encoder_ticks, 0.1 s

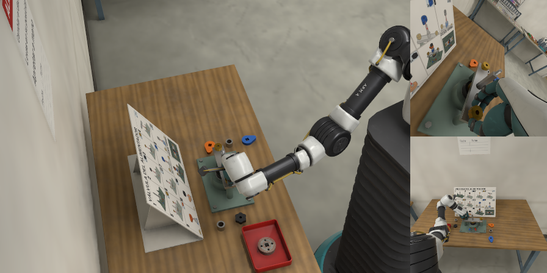R joints 42 -5 50 -38 -107 109, 532 -292 112, -1 0 -100, -37 -93 0, 19, tips 16 30 124, 24 65 125, 6 63 125, -10 43 56, -22 42 51. Torso joints 446. Base. Camera 1062 681 1562, -28 -61 -74, -88 48 -5
2523,1995,2620,1612,834,3287,19,16,30,124,24,65,125,6,63,125,-10,43,56,-22,42,51,446,0,0,2048

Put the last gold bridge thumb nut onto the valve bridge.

2431,1988,2777,1569,927,3051,24,16,27,124,24,69,125,6,67,125,-10,42,56,-21,41,51,447,0,0,2048
